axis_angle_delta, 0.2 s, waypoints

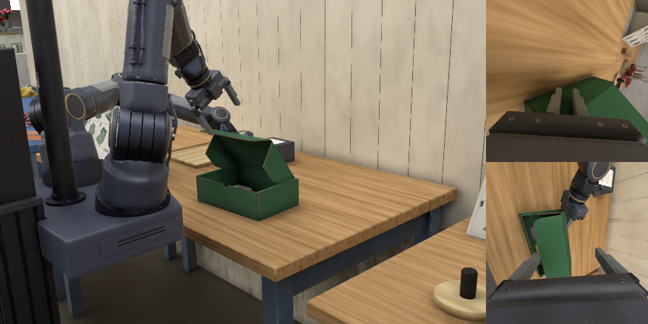R 448 2 264, 56 0 -83, 83 0 56, 110. L 587 38 50, 0 -71 -71, 0 -71 71, 20. Base. Camera -480 -1127 531, 64 72 -27, 74 -67 -4

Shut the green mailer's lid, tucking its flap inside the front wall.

right position: 1.4 0.1 0.3; rotation: -0.05 1.00 0.03 6.4; gripper: 10.3
left position: 0.0 0.1 -0.1; rotation: 0.14 -0.18 -0.97 0.6
base: -0.1 -0.1 0.1
